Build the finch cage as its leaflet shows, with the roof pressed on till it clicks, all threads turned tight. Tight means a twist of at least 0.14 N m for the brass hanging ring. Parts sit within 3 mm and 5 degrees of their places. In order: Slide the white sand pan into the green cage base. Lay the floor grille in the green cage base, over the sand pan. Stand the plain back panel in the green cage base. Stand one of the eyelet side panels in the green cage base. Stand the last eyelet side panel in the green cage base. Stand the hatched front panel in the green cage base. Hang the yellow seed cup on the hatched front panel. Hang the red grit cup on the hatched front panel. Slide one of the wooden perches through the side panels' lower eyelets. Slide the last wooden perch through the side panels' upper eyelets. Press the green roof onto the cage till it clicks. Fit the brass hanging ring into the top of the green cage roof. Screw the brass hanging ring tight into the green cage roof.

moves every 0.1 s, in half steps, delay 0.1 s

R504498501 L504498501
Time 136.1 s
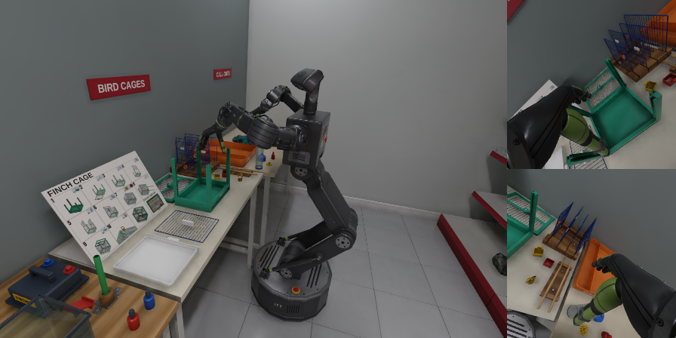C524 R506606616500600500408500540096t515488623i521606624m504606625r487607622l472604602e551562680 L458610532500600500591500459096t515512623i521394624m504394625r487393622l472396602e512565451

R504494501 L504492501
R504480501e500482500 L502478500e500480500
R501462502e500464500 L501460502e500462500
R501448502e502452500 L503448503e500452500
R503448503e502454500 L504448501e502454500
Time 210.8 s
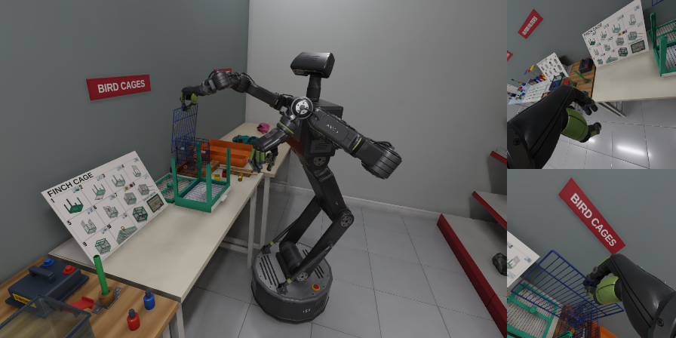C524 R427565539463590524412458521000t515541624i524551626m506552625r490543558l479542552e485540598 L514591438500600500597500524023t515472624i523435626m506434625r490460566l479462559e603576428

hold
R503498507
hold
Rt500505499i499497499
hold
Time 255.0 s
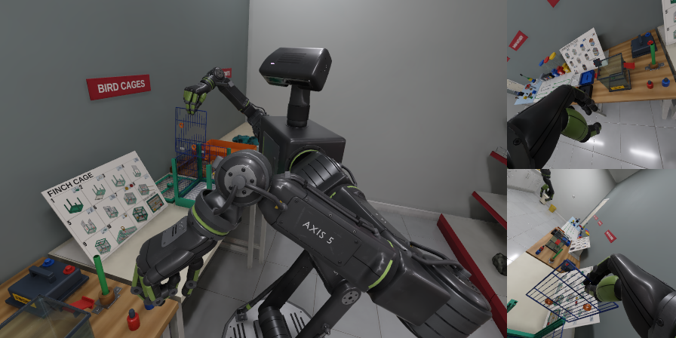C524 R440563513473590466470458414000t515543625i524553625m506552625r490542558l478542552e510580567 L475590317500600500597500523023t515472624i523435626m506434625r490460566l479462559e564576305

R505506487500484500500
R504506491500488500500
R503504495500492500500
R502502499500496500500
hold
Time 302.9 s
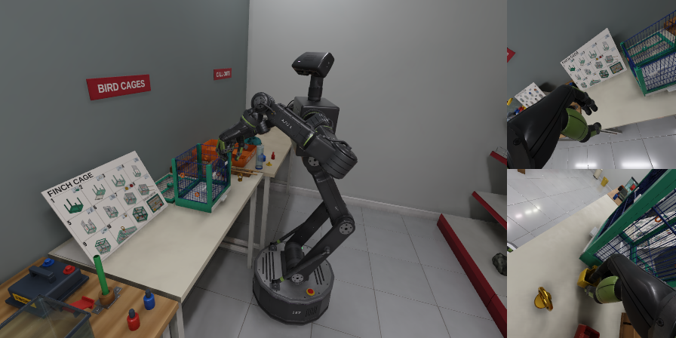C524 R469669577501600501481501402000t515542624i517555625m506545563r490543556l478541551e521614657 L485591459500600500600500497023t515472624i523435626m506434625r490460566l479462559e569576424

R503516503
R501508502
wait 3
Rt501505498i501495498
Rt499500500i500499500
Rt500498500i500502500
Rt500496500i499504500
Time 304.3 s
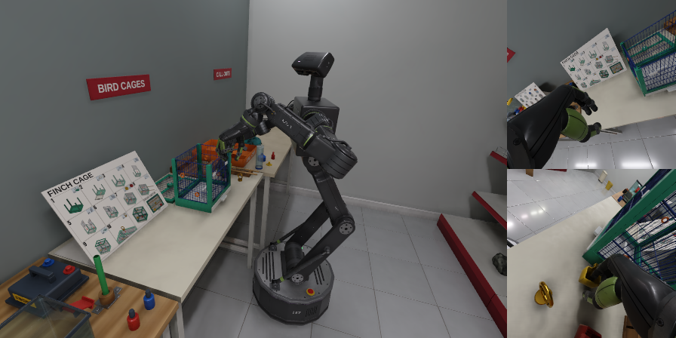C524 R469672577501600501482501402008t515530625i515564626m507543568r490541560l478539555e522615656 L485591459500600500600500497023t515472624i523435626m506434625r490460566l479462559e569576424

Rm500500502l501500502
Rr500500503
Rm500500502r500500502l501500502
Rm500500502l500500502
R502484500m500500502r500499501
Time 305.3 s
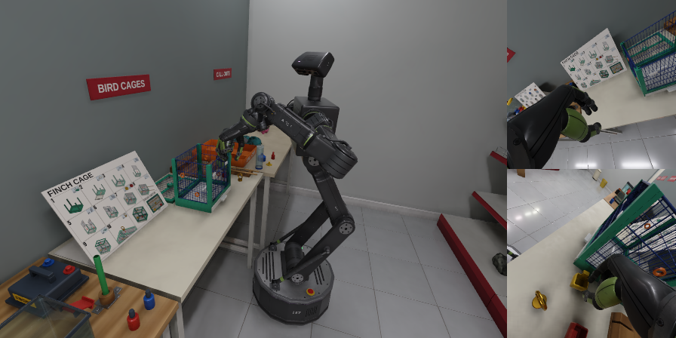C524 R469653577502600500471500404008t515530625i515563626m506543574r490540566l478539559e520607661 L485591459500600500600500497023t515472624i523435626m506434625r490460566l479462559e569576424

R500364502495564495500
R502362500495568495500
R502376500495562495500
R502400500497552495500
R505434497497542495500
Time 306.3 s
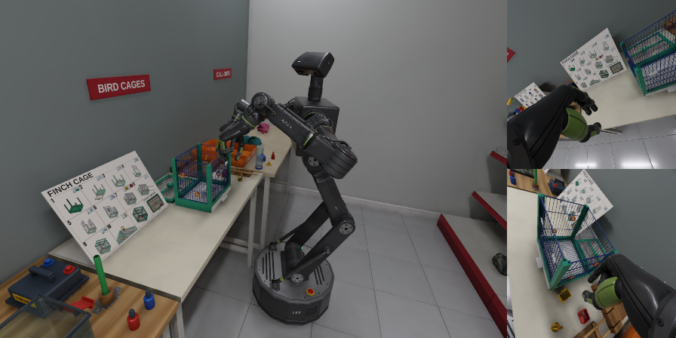C524 R473620574504599489406500465008t515530625i515563625m506544574r490540566l478539559e513596660 L485591459500600500600500497023t515472624i523435626m506434625r490460566l479462559e569576424

R507590497496538499500
R506618499496542501500
R508628500496544501500e530574478
R508628500494544501500e531572474
R508608500496540501500e529562474
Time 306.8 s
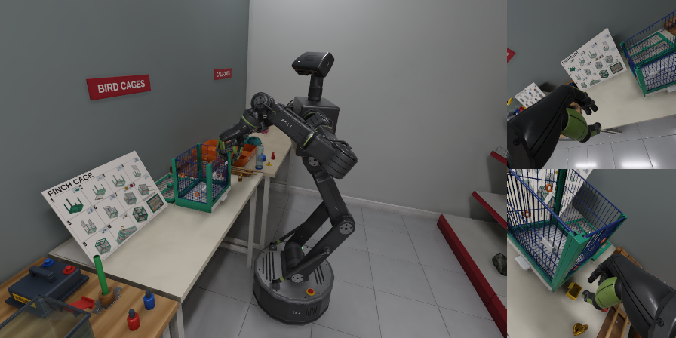C524 R473650573500599484400500503008t515530625i515563625m506544574r490540566l478539559e520614655 L485591459500600500600500497023t515472624i523435626m506434625r490460566l479462559e569576424

R508580500498528501500e522546476
R504546501500516502500
hold
R501500502500502500500
R501498502
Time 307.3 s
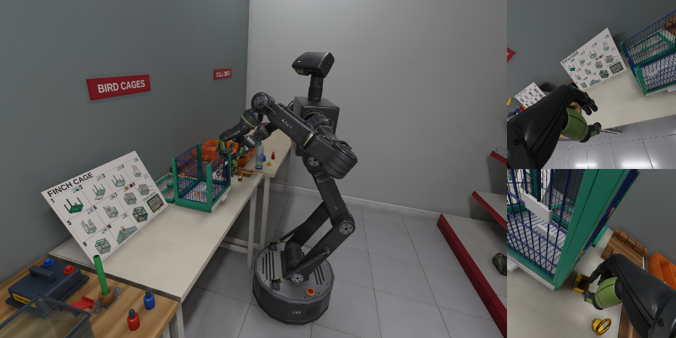C524 R474662573497599483402500518008t515530625i515563625m506544574r490540566l478539559e523621651 L485591459500600500600500497023t515472624i523435626m506434625r490460566l479462559e569576424

hold
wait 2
R502516499500488500500
R501536496500478500500
R502544499500482500500
R502540500
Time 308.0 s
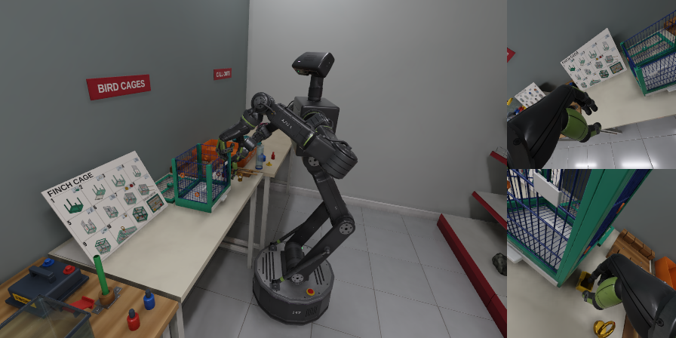C524 R474668572499599483400500507008t515530625i515563625m506544574r490540566l478539559e525621653 L485591459500600500600500497023t515472624i523435626m506434625r490460566l479462559e569576424

R504524501
hold
R502498500
Rt500506500i501495500
hold
Rt500506500i501495500
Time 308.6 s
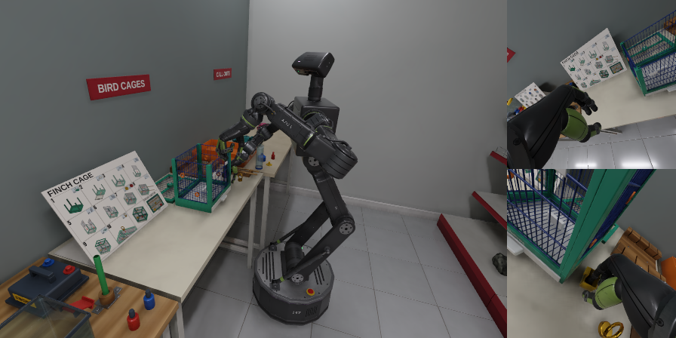C524 R474672572499599483400500506004t515533625i516561626m506544574r490540566l478539559e526623652 L485591459500600500600500497023t515472624i523435626m506434625r490460566l479462559e569576424

Rt500505500i500495500
Rt500505500i500495500
Rt500505500i500494500
Rt500503499i500497499
Rt500506497i501493497m500500499r500500499l501500499
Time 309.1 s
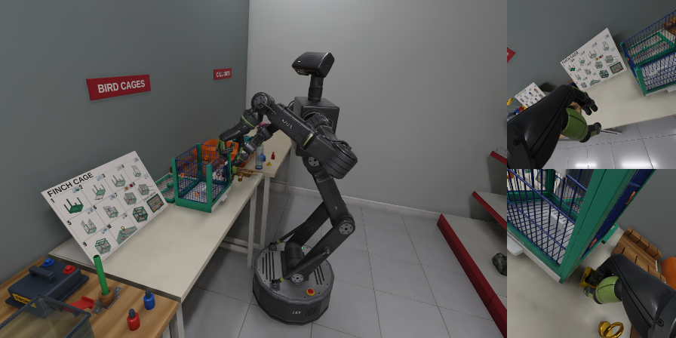C524 R474672572499599483400500507000t515539625i516555626m506544574r490540566l478539559e526623652 L485591459500600500600500497023t515472624i523435626m506434625r490460566l479462559e569576424

Rt501510496i502489495m500500497r500500497l501500497
Rt501513495i501492496
Rt502512496i501495497m500500497r500500497l501500497
R502494500i501495497m500500497r500500497l501501497
R502472500i501495497m500500497r500500497
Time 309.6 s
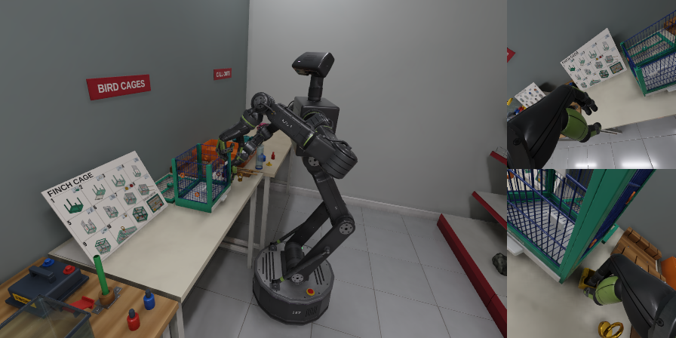C524 R474672572499599483400500507000t515538625i517551625m506544571r490540562l479539556e526623652 L485591459500600500600500497023t515472624i523435626m506434625r490460566l479462559e569576424

R500446502e482478506
R500430502500498500500i501495497m500500497r500500497l500500498
R500422500500494500500
R500408500500482500500i501495497m500500497r500501497l500500498
R498396500500470498500e472444522
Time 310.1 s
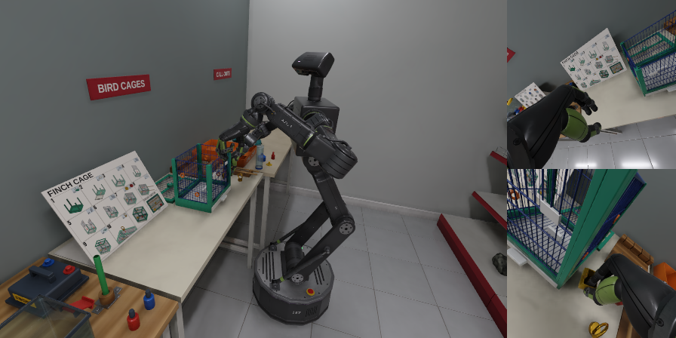C524 R474656572499599483400500503000t515538625i517551625m506544566r491540558l479540553e521615654 L485591459500600500600500497023t515472624i523435626m506434625r490460566l479462559e569576424

R498390500499464498500i501495497m500500497l500501499e470434524
R497388497498462500500i501495497m500501498r499501499e473434520
R499388498500462500500
R499386496500462500500
R499388498498462500500i501496497m500500499r500502499l500501499
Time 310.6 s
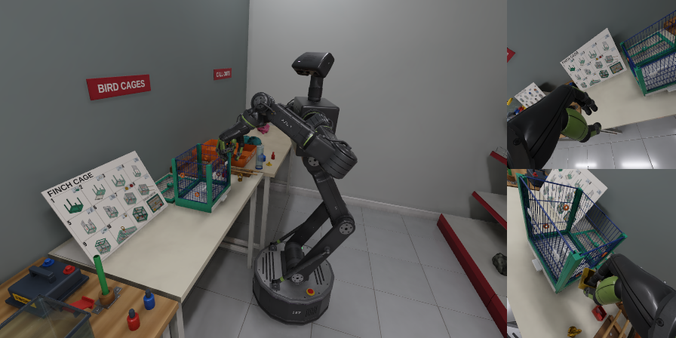C524 R474626571505599484405500469000t515538625i517551625m506545563r490541557l479541551e513598659 L485590459500600500600500497023t515472624i523435626m506434625r490460566l479462559e569576424

R497392497498464500500
R494406490500468500500t502513496i501494497
R492426480500472498500t502510497i501491497
R489452467499476498500
R484472455498478500500t502507498i502489496
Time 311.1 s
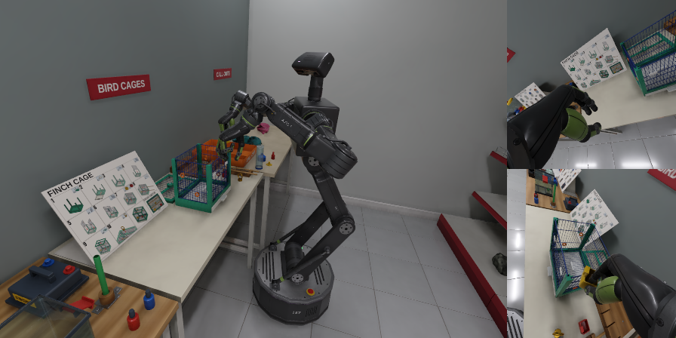C524 R472602567510599486418501442000t515542624i516555626m506545562r490543556l478542550e507587654 L485590459500600500600500497023t515472624i523435626m506434625r490460566l479462559e569576424

R479484448500478502500
R480492446500478500500
R478496444500478500500t502509497
R476498437500476502500
R469500421498472501500
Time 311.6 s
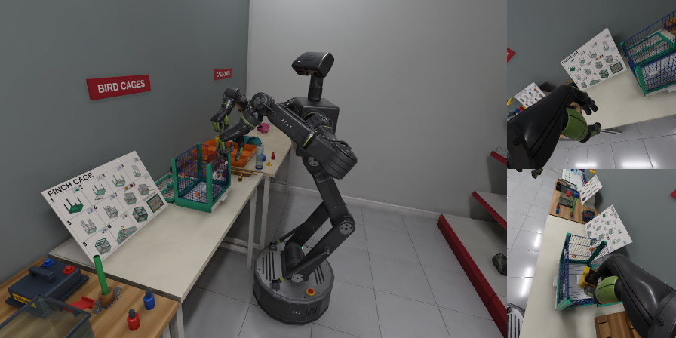C524 R466600552513599489432501426000t515541624i517554625m506545562r490543556l478542550e499585639 L485591459500600500600500497023t515472624i523435626m506434625r490460566l479462559e569576424

R464500407498466500500
R463500403500464500500
R465500405500466502500
R471502421500470502500
R479510440498476501500e499474424
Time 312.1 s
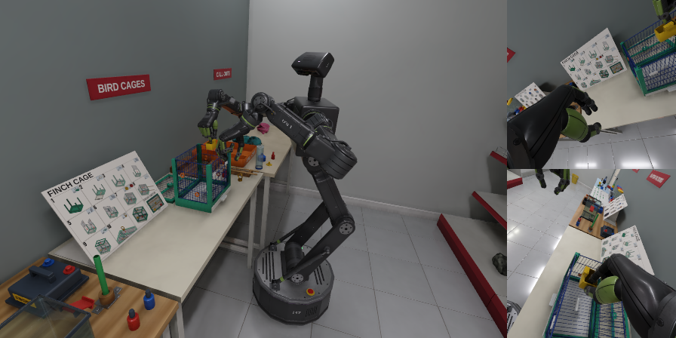C524 R456600528516598493458501409000t515541624i517554626m506545562r490543556l478542550e494580611 L485591459500600500600500497023t515472624i523435626m506434625r490460566l479462559e569576424

R486528462498480501500e502476455
R492548480500484502500e504488476
R497568493e500502492
R502576499e501510506
R505568503e500510510
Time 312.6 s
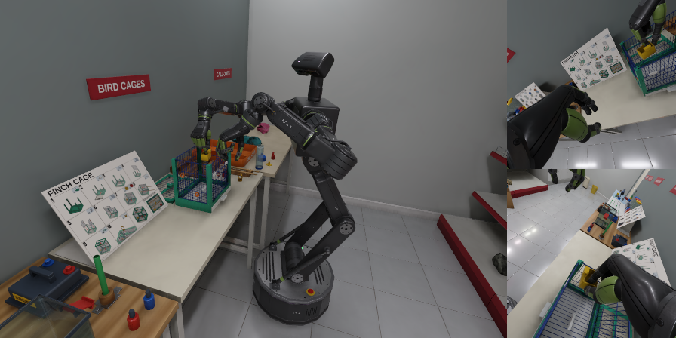C524 R453613519517599496471501404000t515541624i517554626m506545562r490543556l478542550e494578606 L485591459500600500600500497023t515472624i523435626m506434625r490460566l479462559e568576424

R506552501e500508502
R503526503e500506498
R503506503500498500500e501504494
Re501500494
hold
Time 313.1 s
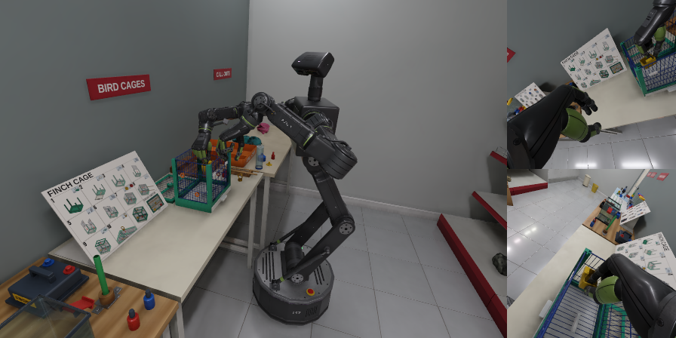C524 R453622519517598496472500404000t515541624i517554626m506545562r490543556l478542550e494579607 L485591459500600500600500497023t515472624i523435626m506434625r490460566l479462559e569576424

hold
hold
R504520501495504503500
R508542502492508506500
R512556503490510508500
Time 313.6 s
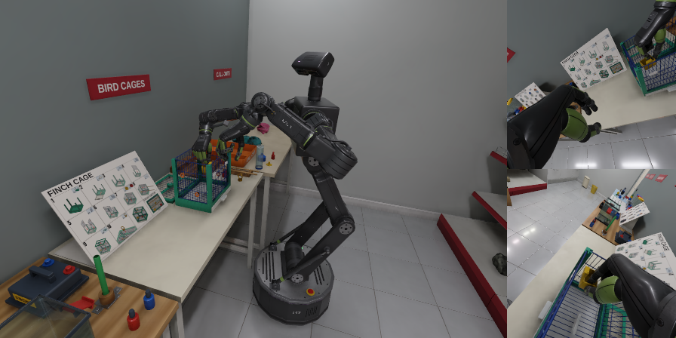C524 R454627519515599492469497405000t515541624i517554626m506545562r490543556l478542550e494583610 L485591459500600500600500497023t515472624i523435626m506434625r490460566l479462559e569576424

R512558501489510510500e506538528
R512560501489508510500e507534524
R512554501490508508500e506530518
R515534499493506504500
R519516496
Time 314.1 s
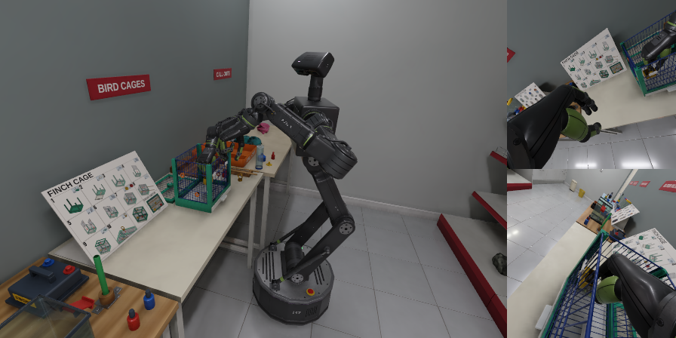C524 R456641518507598483462487408000t515541624i517554626m506545562r490543556l478542550e496591616 L485590459500600500600500497023t515472624i523435626m506434625r490460566l479462559e569576424

R519510496
R517510498
R510514502
R506516501
R504510501
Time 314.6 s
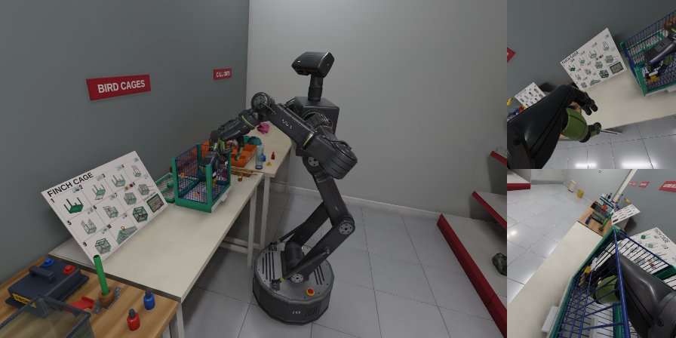C524 R459645518507598483462487408000t515541624i516554626m506545562r490543556l478542550e496593617 L485591459500600500600500497023t515472624i523435626m506434625r490460566l479462559e569576424

R504502501
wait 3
R503498503
hold
R503498503
hold
hold
Rt502505498i501495498
Rt500501500i500500501
Rt500498500i500502500
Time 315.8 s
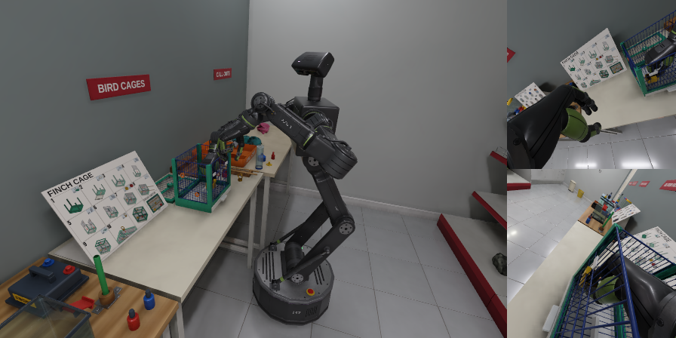C524 R459645518507598483462487408000t515540624i516555626m506545562r490543556l478542550e497593617 L485591459500600500600500497023t515472624i523435626m506434625r490460566l479462559e569576424

Rt500496500i500504499
Rt500492500i499507498m500499503r500499502l500499501
Rt500492500m500498505r500497503l500499503
Rt500495500i499505500m500499508r500499505l501498506
Rm500501505r500499504
